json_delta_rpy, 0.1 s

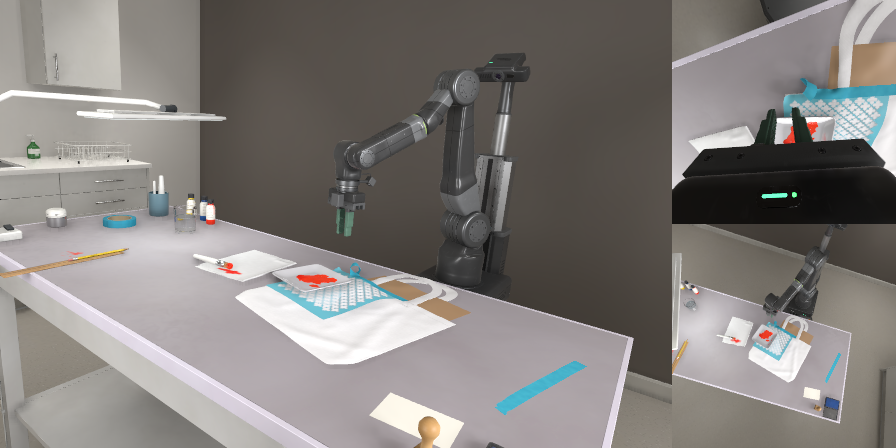R 393 -241 123, -1 0 -100, 21 98 0, 22. Camera 1458 490 450, -79 -57 -23, -59 80 7

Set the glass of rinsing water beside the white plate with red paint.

{}
